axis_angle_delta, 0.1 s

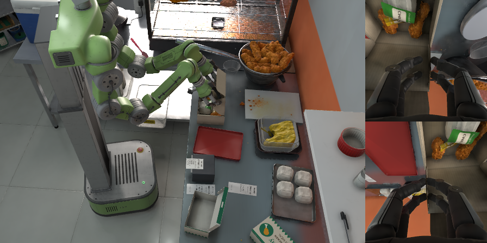R 571 -118 166, 56 -19 -81, 33 95 0, 0, tips 18 -5 146, 18 8 146, -18 10 145, -18 -4 145. L 617 40 165, 60 -12 -79, 19 98 -1, 15, tips 18 16 146, 18 -15 146, -18 -15 147, -18 15 147. Base. Camera 225 -1218 1391, 10 63 -77, 99 -16 -1

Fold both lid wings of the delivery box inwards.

right position: -0.8 0.6 -0.6; rotation: -0.26 -0.91 -0.32 4.7; thumb: 0.0 0.8 -0.4; index: 0.0 -1.2 -0.5; middle: 0.0 -0.6 -0.2; ring: 0.0 1.0 -0.5
left position: -0.8 0.1 -0.5; rotation: -0.67 -0.68 0.31 6.4; thumb: 0.0 0.0 0.0; index: 0.0 0.1 0.0; middle: 0.0 -0.1 0.0; ring: 0.0 -0.4 -0.1
base: 0.0 0.0 0.0
